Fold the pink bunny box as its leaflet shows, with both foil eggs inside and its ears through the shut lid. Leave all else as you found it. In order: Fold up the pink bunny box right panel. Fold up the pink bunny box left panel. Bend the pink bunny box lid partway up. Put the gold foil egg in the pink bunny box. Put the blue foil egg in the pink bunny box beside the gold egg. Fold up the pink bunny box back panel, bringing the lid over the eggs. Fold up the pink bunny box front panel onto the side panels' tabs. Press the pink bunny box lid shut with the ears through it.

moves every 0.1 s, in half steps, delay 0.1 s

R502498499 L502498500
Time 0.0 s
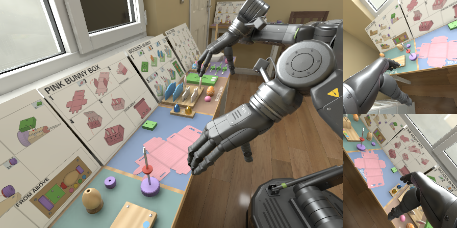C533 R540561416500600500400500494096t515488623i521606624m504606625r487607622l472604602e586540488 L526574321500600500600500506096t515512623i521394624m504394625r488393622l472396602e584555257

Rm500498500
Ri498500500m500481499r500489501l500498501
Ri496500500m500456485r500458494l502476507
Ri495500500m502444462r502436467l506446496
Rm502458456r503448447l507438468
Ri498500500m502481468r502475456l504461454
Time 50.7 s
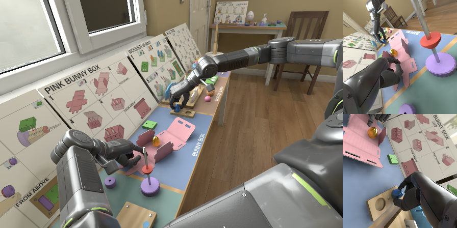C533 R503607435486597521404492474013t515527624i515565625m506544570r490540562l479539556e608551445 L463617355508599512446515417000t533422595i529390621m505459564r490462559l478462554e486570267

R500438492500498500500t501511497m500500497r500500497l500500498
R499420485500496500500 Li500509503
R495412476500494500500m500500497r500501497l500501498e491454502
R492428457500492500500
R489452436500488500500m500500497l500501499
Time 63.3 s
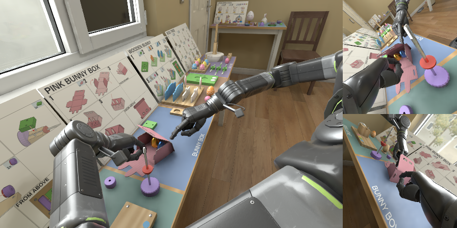C533 R511610384464593489412462472000t533578595i529610621m505541564r490537559l478538554e616575438 L466608349505599510457511410000t533422595i528398623m505459564r490462559l478462554e487564256

L492510430493476503500
L497516442495480503500
L499514451496484501500
L501508471
hold
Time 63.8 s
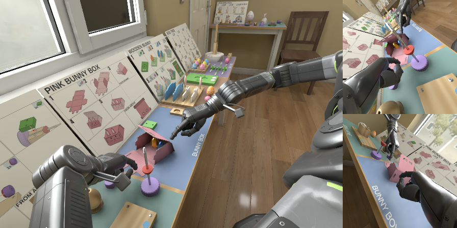C533 R511610384464593489411463472000t533578595i529610621m505541564r490537559l478538554e616575438 L463611332501600506477506403000t533422595i529390622m505459564r490462559l478462554e492554240

hold
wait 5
R502498499
hold
hold
hold
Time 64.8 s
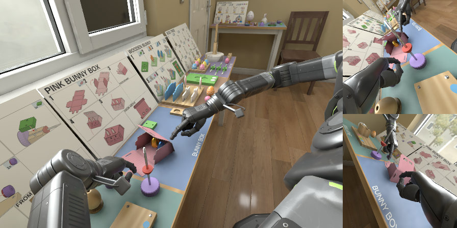C533 R511610383464593489411463472000t533578595i529610621m505541564r490537559l478538554e616575438 L463611331502600506477506403000t533422595i529390622m505459564r490462559l478462554e493553240

R496500491 L503508495500498502500
R490500483500498500500 L502520490500496502500
L502522492
R499498498 L502516499
R502498500 L507506506
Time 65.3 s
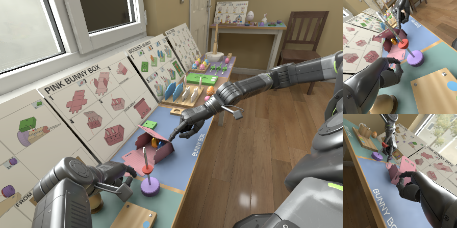C533 R509610381464593489412463472000t533578595i529610621m505541564r490537559l478538554e614575437 L463615329501600505479505402000t533422595i529390622m505459564r490462559l478462554e493553239

L510500509
L514498510
L514498511
L510498509i501499499
L509498506i501498499
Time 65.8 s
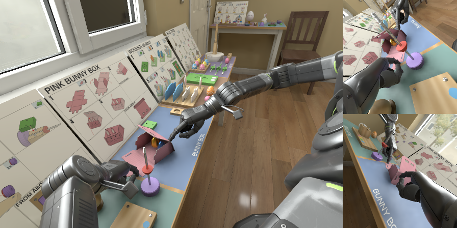C533 R509610381464593489412463472000t533578595i529610622m505541564r490537559l478538554e614575437 L465615332501600506479506402000t533422595i527393623m505459564r490462559l478462554e493554239

L507496504i502497498
L505492503i502495498
L505486503i503495498
L505480503i503493498
L509476506i503493497
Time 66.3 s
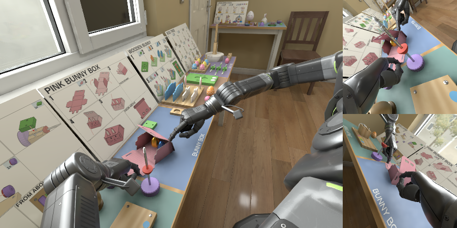C533 R509610381464593489412462472000t533578595i528609622m505541564r490537559l478538554e614575437 L465614332501600505479505402000t533422595i528394622m505459564r490462559l478462554e493554240

L510472509
L512472511i503492497
Ri502502499 L514474511i503493497
Ri502503499 L514478511i503492497
L508484508i503491497
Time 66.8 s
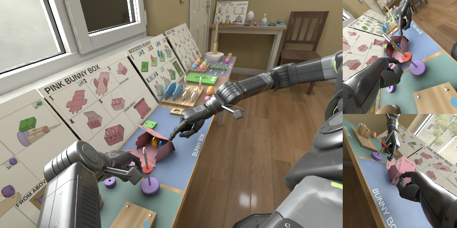C533 R509610382464593489412462472000t533578595i528608622m505541564r490537559l478538554e614575437 L467608334500600505480505402000t533422595i528395622m505459564r490462559l478462554e493553239

Ri503504498 L496488493i503491497
L480494479i503491497
Ri502502499 L474510471i501495498
Ri499499501 L476524472i498502501
L488520483i498504502
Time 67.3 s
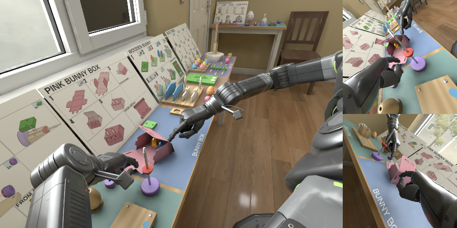C533 R509610381464593489412463472000t533578595i530612620m505541564r490537559l478538554e614576437 L463608330501600505479506402000t533422595i531385619m505459564r490462559l478462554e493551238

L497506495i498505502
Ri499499500
hold
hold
R500498498500502502500 L501510504498502500500
R500498498500504502500 L502520511498504500500
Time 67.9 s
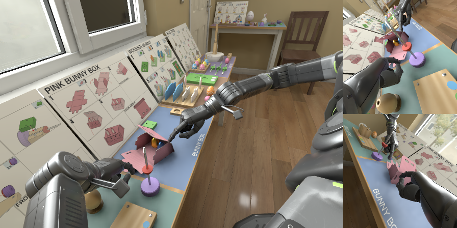C533 R509610381464593489412463472000t533578595i529610621m505541564r490537559l478538554e614575437 L462610329501600505479505402000t533422595i529390621m505459564r490462559l478462554e493552238

L504522511
R502496499 L506514508
Re497494503 L511504507
L512494509
L510488509
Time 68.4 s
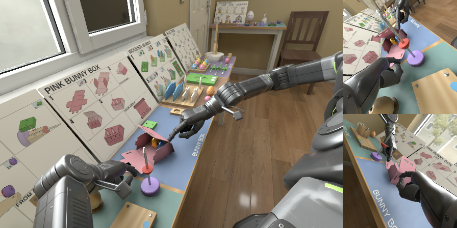C533 R509610381464593489411462473000t533578595i528610621m505541564r490537559l478538554e614576437 L463615331501600504477505403000t533422595i529390621m505459564r490462559l478462554e493555241

L508482508
L510474509493502503500e492492508
R502498500 L512468511485502503500
Ri501500500 L513466513481500504500i501498500
L517468516478500505500
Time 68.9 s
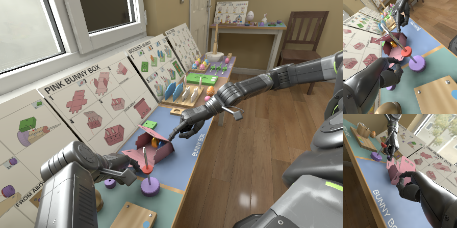C533 R509610381463592489411462473000t533578595i528609621m505541564r490537559l478538554e614576437 L465610333500600499477499403000t533422595i528392622m505459564r490462559l478462554e491554242

Ri501501500 L518468519478500505500i501497499
L518472521480500506500i501497499
L520476521485500505500i501497499
L522480522489500504500i501496498
L526486522i501496498
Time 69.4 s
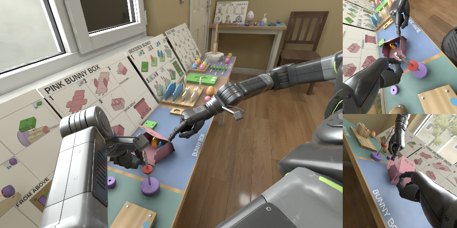C533 R509610381463592489412462473000t533578595i528609622m505541564r490537559l478538554e614576437 L468603337496598482478481404000t533422595i528392623m505459564r490462559l478462554e487556250

Ri502502499 L526490522
L524494520502500499500i501496498
L521498517507500497500
L519500517509502498500i501497499
L515498516506502499500
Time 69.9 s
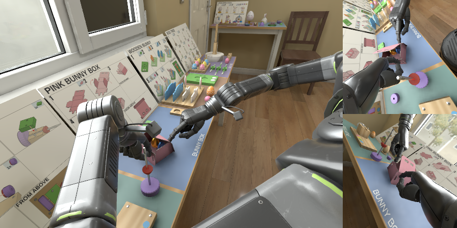C533 R509610381463592489411462473000t533578595i529610621m505541564r490537559l478538554e614576437 L474601342496598481478481404000t533422595i529390621m505459564r490462559l478462554e486558254

L511498515504500499500
Ri500502499 L509500512504500499500
L508500510i502495498
hold
hold
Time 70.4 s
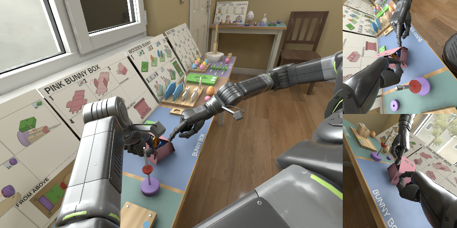C533 R509610381463592489412462473000t533578595i528609622m505541564r490537559l478538554e614576437 L476601345496599486477485404000t533422595i528394623m505459564r490462559l478462554e486559255

L504500501i503492497
R502498500500500498500 L502500499i503491496
R507494506501500496500i502504499 L494502492504502499500i503490496
R507484512502500492500 L482508488511502496500i503490496
R499464512503504488500 L475518492517504496500i502493497
R488448509506508483500i500499500 L473530500522504495500i499501501
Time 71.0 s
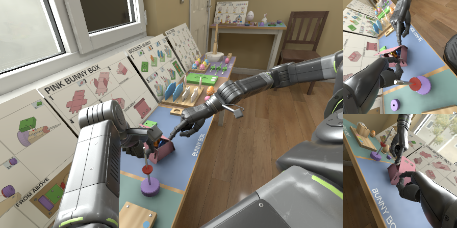C533 R510609382466593489411464474000t533578595i529612621m505541564r490537559l478538554e614574438 L474602344498599490476489403000t533422595i531386620m505459564r490462559l478462554e487559253

R473442502505510481500i499498501 L471538508524504493500i498505502
R462446497504512482500 L473542512527504492500i498506502
R459460490504512484500 L477538511524502493500i499504501
R464472487503510488500i500499500 L482532508519500496500
R480484491501506494500 L490516506513500499500
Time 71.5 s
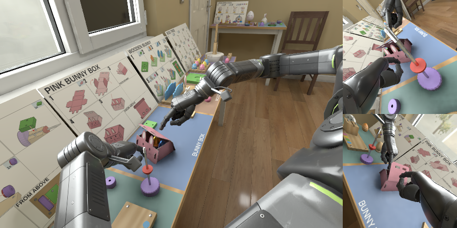C533 R503597383480598496404479481000t533578595i529610622m505541564r490537559l478538554e599563437 L467613347504599511473512404000t533422595i529390621m505459564r490462559l478462554e490564250

hold
hold
hold
hold
R496502499 L505498505500502500500
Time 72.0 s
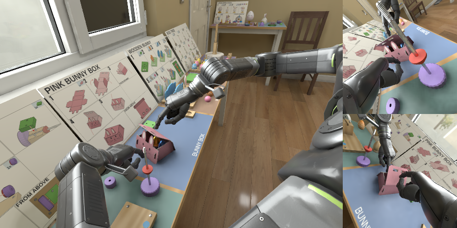C533 R500595382482598497403482483000t533578595i529610621m505541564r490537559l478538554e594562435 L465615348505598517473517405000t533422595i529390621m505459564r490462559l478462554e490566250

R492508498502500499500 L508496510
R491512494e486498490 L509496512500502500500e493498511
R490512489500502500500e486502490 L509496512500502500500
R491514488 L506496508
R492518490
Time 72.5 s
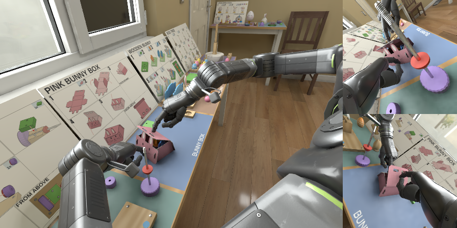C533 R497598380483599497403483484000t533578595i529610621m505541564r490537559l478538554e592562434 L467615350505598517472517406000t533422595i529391621m505459564r490462559l478462554e490566252

R494518492 L500498498
R497520493 L497498495
R499518496 L494498492
R502514499 L492498490
R502510500 L490498489
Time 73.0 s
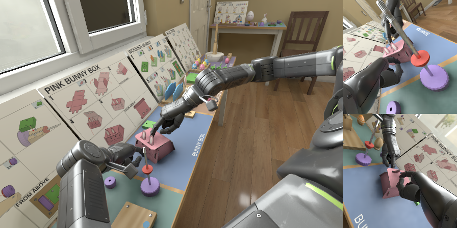C533 R496603378483598497403483484000t533578595i529610621m505541564r490537559l478538554e591565432 L466615349505598517472517406000t533422595i529391621m505459564r490462559l478462554e490566252

R502510500 L490496489
L494496492
hold
hold
Ri500498501
R504502501 L502494500
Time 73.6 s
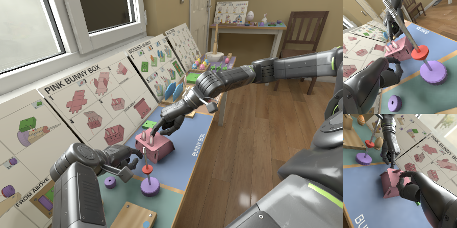C533 R495604378482598497403481484000t533578595i529611621m505541564r490537559l478538554e591566431 L464615348505598517472517406000t533422595i529391621m505459564r490462559l478462554e490565251

R503492503 L497480493498500501500
R507478506i500497501 L493460486496498501500
R522462511 L495434478496494501500
R541448516500502498500i500499500 L498414473496492501500
R558444522500506498500i500501500 L501404469495492503500
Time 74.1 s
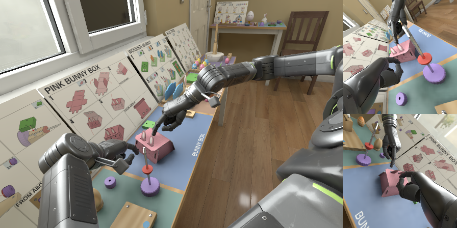C533 R498599380483598497403483484000t533578595i529608622m505541564r490537559l478538554e592564433 L462605344504599514474515405000t533422595i529391621m505459564r490462559l478462554e489561249

R568444526501508496500e543464535 L501402471495490503500
R573446532501508496500e547462536 L502414474494492501500
R573444532501506496500 L501426478496494499500
R564454525499506496500 L501458486496496499500
R551460520
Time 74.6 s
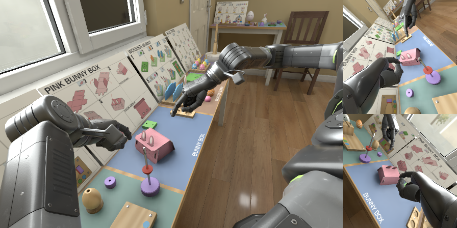C533 R516585387485599499402485490000t533578595i529610622m505541564r490537559l478538554e604556442 L462583337502599510481511402000t533422595i529390621m505459564r490462559l478462554e490551243

R530476511500502498500
R511490505 L502498500
hold
hold
hold
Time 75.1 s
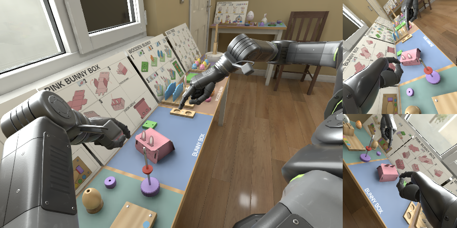C533 R521581389486599499401486492000t533578595i529610622m505541564r490537559l478538554e609553445 L462583337502600509481510402000t533422595i529390621m505459564r490462559l478462554e490550243

hold
hold
hold
hold
hold
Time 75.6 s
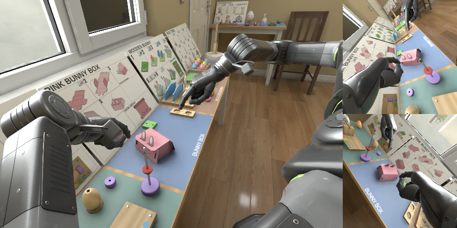C533 R521581389486599499401486492000t533578595i529610622m505541564r490537559l478538554e609553444 L462583337502600509481510402000t533422595i529390621m505459564r490462559l478462554e490550243

hold
hold
hold
hold
hold
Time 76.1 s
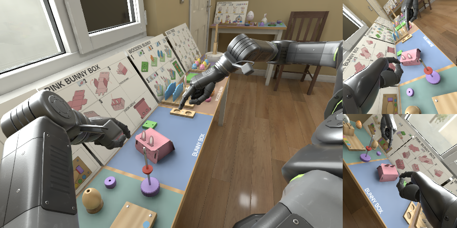C533 R521581389486599499401486492000t533578595i529610622m505541564r490537559l478538554e609553444 L462583337502600509481510402000t533422595i529390621m505459564r490462559l478462554e490550243

done
